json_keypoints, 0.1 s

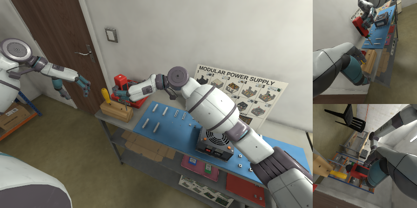R 542 336 1131, 31 92 -26, -95 32 1, 36, tips 22 28 153, 30 84 154, 6 84 155. L 469 565 1080, 0 0 -100, -63 78 0, 58, tips 21 -19 153, 30 -97 155, 5 -97 155. Base. Head 20 46. Camera 140 27 1521, 66 24 -72, 34 -94 0
{"right": {"points": [505.0, 225.6, 1161.7, 568.3, 326.6, 1130.6, 515.5, 344.5, 1131.3], "thumb": [22.2, 28.1, 153.1], "index": [30.0, 84.1, 154.4], "middle": [5.9, 84.5, 154.5]}, "left": {"points": [469.0, 564.8, 1200.1, 444.7, 595.1, 1080.1, 493.7, 534.4, 1080.2], "thumb": [20.9, -18.9, 153.4], "index": [30.1, -97.4, 154.6], "middle": [5.5, -97.4, 154.7]}, "base": [0.0, 0.0, 0.000], "head": [0.352, 0.798]}

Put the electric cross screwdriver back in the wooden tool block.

{"right": {"points": [525.4, 266.6, 1154.2, 580.0, 370.9, 1123.3, 541.0, 383.4, 1123.8], "thumb": [23.8, 57.1, 145.1], "index": [29.2, 65.6, 149.4], "middle": [6.5, 74.0, 151.4]}, "left": {"points": [468.8, 565.2, 1200.5, 444.6, 595.3, 1080.4, 493.5, 534.6, 1080.6], "thumb": [21.0, -19.3, 153.4], "index": [30.1, -96.7, 154.7], "middle": [5.5, -96.7, 154.8]}, "base": [0.1, 0.2, 0.000]}
